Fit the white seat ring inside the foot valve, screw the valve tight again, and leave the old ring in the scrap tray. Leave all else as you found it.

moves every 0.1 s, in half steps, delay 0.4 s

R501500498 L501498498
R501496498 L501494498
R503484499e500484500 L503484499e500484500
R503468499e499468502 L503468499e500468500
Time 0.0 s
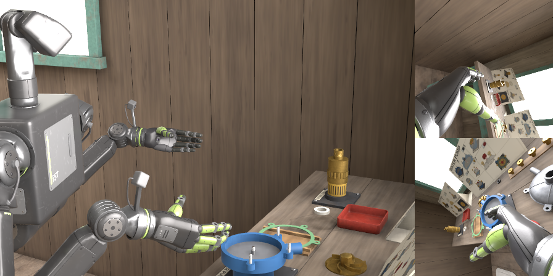C516 R495624539548506588579542454096t515488623i521606624m504606625r487607622l472604602e398660490 L480623690571490430430474433096t515512623i521394624m504394625r487393622l472396602e378659664

R503456499e502456501 L503454499e500456500
R501448498e507454499 L501446498e500454504
R501448498e506454496 L501448498e500454504
R501452498e503456497 L501452498e499456502
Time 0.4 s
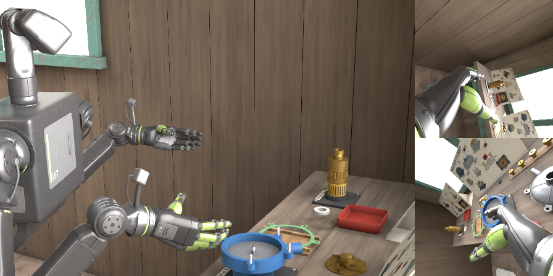C516 R495621540548506588579542454096t515488623i521606624m504606625r487607622l472604602e398659490 L480620690571490430430474433096t515512623i521394624m504394625r487393622l472396602e378658664

R501458498e500458500 L501458498e500458500
R501458498e500458500 L501458498e500458500
R503460499e499460502 L501458498e501460498
R503460499e499458502 L501458498e501460498
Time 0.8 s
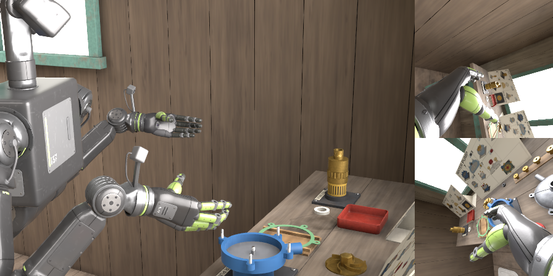C516 R495611539548506588579542454096t515488623i521606624m504606625r487607622l472604602e399650490 L480610690571490430430474433096t515512623i521394624m504394625r487393622l472396602e378648665

R501462498e497458501 L503460499e501458498
R501470498e490460502 L503468499e500460494
R501482498e490474502 L501482498e499474491
hold
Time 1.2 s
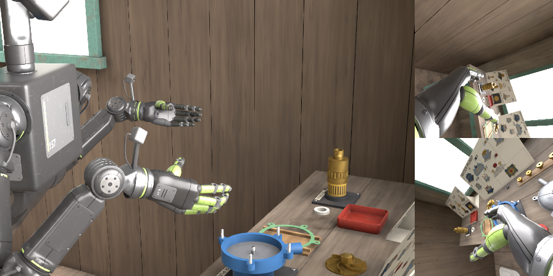C516 R495602539548506588579542454096t515488623i521606624m504606625r487607622l472604602e399641489 L480601690571490430430474433096t515512623i521394624m504394625r487393622l472396602e378639665

hold
hold
hold
hold
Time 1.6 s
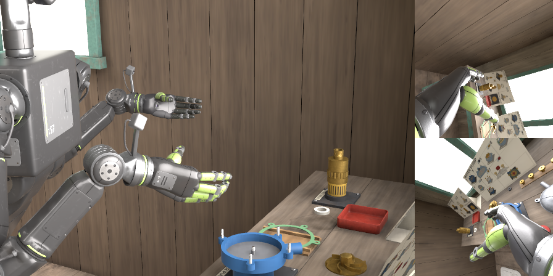C516 R495596539548506588579542454096t515488623i521606624m504606625r487607622l472604602e398633490 L480595690571490430430474433096t515512623i521394624m504394625r487393622l472396602e378631664

hold
Ri501500500r500489501l500498501
Ri502500500m501500500r500458494l502476507
Ri502500500m502500500r502437467l506446496
Rm502500500r503449447l507439468
Rr502476456l504462454
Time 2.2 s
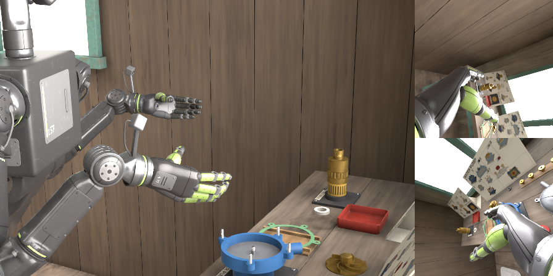C516 R495596539548506588579542454096t515488623i521606624m504606625r487607622l472604602e398633490 L480596690571490430430474433096t515512623i521394624m504394625r487393622l472396602e378632664

Rr501496479l502489463
Rl500500483
Rr500501495l501500494
R500498500
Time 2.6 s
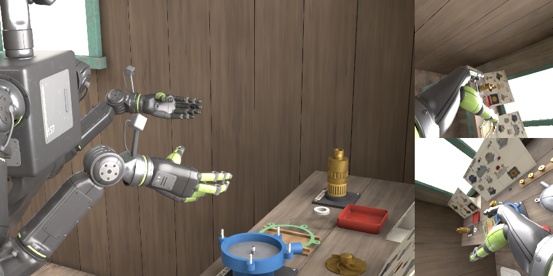C516 R495596539548506588579542454096t515488623i523605624m506606625r489543591l477550598e398633490 L480595690571490430430474433096t515512623i521394624m504394625r487393622l472396602e378632664

R501496503504500500500r500500498
R501490509509498499500r500500499e503498497
R500484515513496499500e505496493
R500476520520494500500e508494492
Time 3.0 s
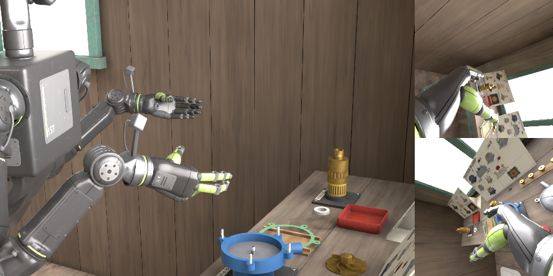C516 R495596539548506588579542454096t515488623i523606624m506606625r490540569l479539560e398633490 L480595690571490430430474433096t515512623i521394624m504394625r487393622l472396602e378632664

R499472523526492500500e509494493
R498464530530490500500e512494492
R497460533536490502500e515492491
R494454534542488504500e515490489
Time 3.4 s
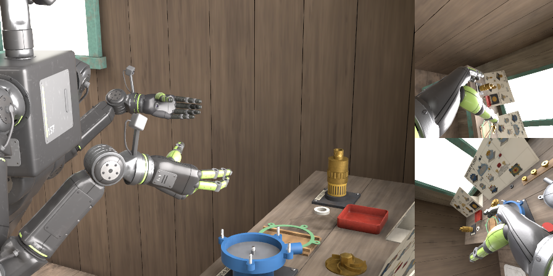C516 R495594542547500589580544458096t515488623i523606624m506606625r490540566l479539559e398633490 L480595690571490430430474433096t515512623i521394624m504394625r487393622l472396602e378632664

R492452536547484507500e518490488
R489448537553480509500e521490487
R487446536556478512500e521486485
R486446533560476518500e522484483
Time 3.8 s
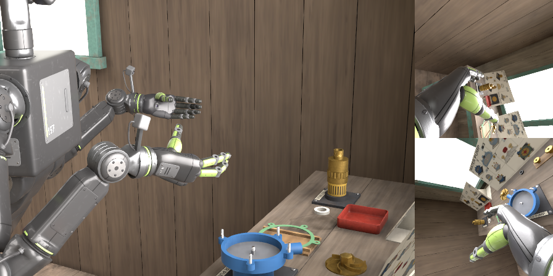C516 R495586548541481589581552474096t515488623i523606624m506606625r490540566l479539559e401631488 L480595690571490430430474433096t515512623i521394624m504394625r487393622l472396602e378631664

R486446529564474522500e522482483
R488448523568470528500e525480482
R490450520572466534500e527478481
R494452515576462542500e531478483
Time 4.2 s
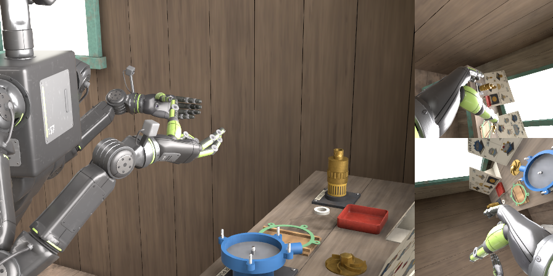C516 R492574556532450581579561507096t515488623i523606624m506606625r490540566l479539559e405629486 L480595690571490430430474433096t515512623i521394624m504394625r487393622l472396602e378632664

R500454511579456550500e534476486
R512458507585452557500e540474488
R523466507586450564500e546472493
R533476509582448569500e549472497
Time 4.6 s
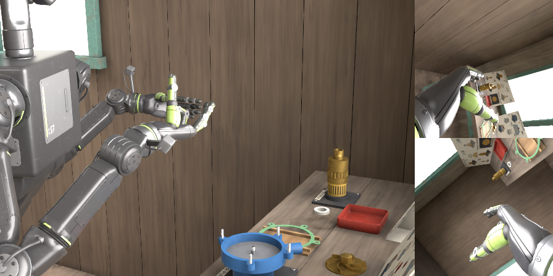C516 R490562560530421554559560554096t515488623i523606624m506606625r490540566l479539559e411625482 L480595690571490430430474433096t515512623i521394624m504394625r487393622l472396602e378632664

R540484512578448572500e551472502
R548498516579450576500e552472506
R553510518577454580500e552468506
R558526522572458582500e550464506
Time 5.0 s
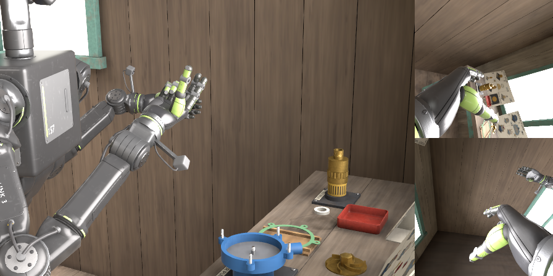C516 R493553561553417515514526595096t515488623i523606624m506606625r490540566l479539559e419620480 L480595690571490430430474433096t515512623i521394624m504394625r487393622l472396602e378632664

R559540525571464584500e550460506
R556552526570470588500e547458507
R552564526567478589500e545456506
R546576524563486589500e543452505
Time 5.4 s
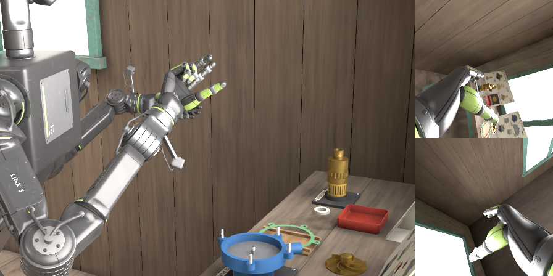C516 R505554564588453502480465592096t515488623i523606624m506606625r490540566l479539559e430614481 L480596690571490430430474433096t515512623i521394624m504394625r487393622l472396602e378632664

R540586519558494589500e542450504
R531592513554504590500e539448505
R522594505549514585500e538444507
R515592495542524580500e536442508
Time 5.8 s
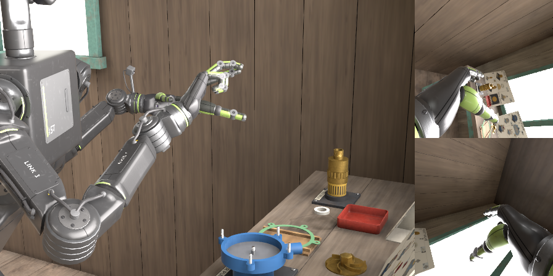C516 R517568570598512514502417556096t515488623i523606624m506606625r490540566l479539559e440605483 L480595690571490430430474433096t515512623i521394624m504394625r487393622l472396602e378631664

R508586486536530576500e534444512
R503574482530536569500e532444516
R498566478525542565500e533440520
R493552475519544558500e530438521
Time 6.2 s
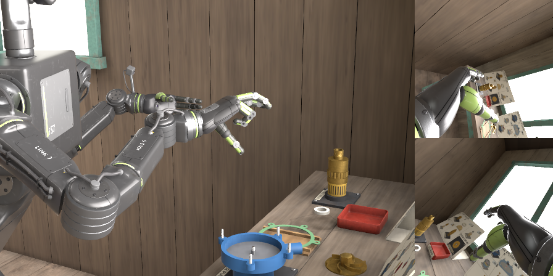C516 R524590574575561527557420520096t515488623i523606624m506606625r490540566l479539559e449594484 L480595690571490430430474433096t515512623i521394624m504394625r487393622l472396602e378631664

R487544469515546552500e526440522
R484534465509548545500e523440523
R479524461505550541500e520440524
R476516460502550536500e517442522
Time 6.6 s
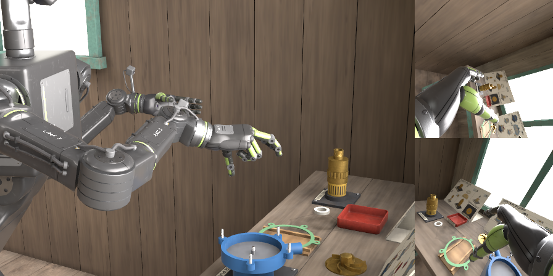C516 R524608571544585529590459484096t515488623i523606624m506606625r490540566l479539559e456582487 L480595690571490430430474433096t515512623i521394624m504394625r487393622l472396602e378631664

R475508457500550530500e513446521
R473502456497548527500e509450521
R472492458494546524500e508446523
R471492460493546521500e506454522
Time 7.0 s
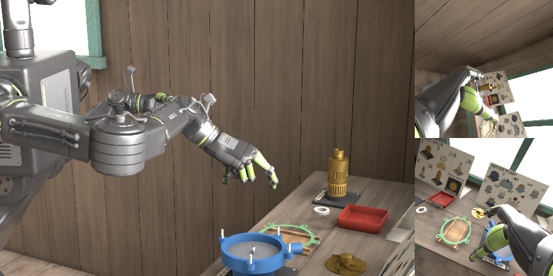C516 R520616564523594525586492450096t515488623i523606624m506606625r490540566l479539559e460570492 L480596690571490430430474433096t515512623i521394624m504394625r487393622l472396602e378632664

R472484464493542517500e504456521
R473482467492538514500e503462519
R474482468491536511500e501464518
R475480472491532511500e500468515
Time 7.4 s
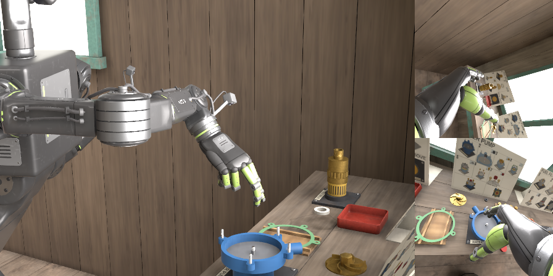C516 R514618554512598517563506422096t515488623i523606624m506606625r490540566l479539559e462558496 L480596690571490430430474433096t515512623i521394624m504394625r487393622l472396602e378632664

R478480476492528510500e499474513
R480480481493524506500e500480511
R483482484494520504500e500482511
R486484488494516504500e499482508
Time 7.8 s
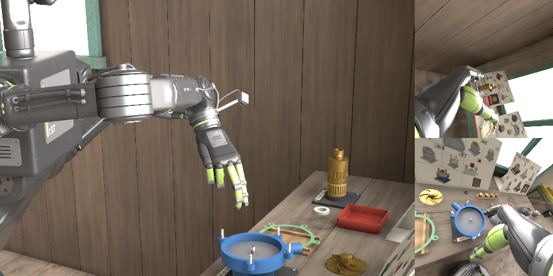C516 R508614547505599508536506407096t515488623i523606624m506606625r490540566l479539559e463550499 L480596690571490430430474433096t515512623i521394624m504394625r487393622l472396602e378632664

R489490489497512503500e500490506
R492492492497508501500e498492504
hold
hold
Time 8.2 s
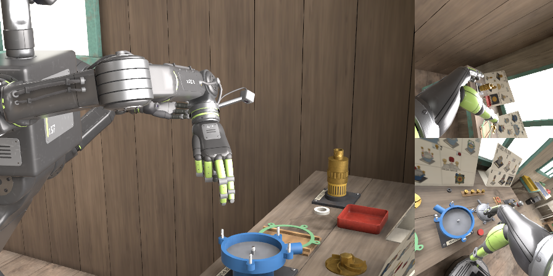C516 R504610543502600502518502402096t515488623i523606624m506606625r490540566l479539559e463545501 L480595690571490430430474433096t515512623i521394624m504394625r487393622l472396602e378631664

hold
hold
hold
R495498496
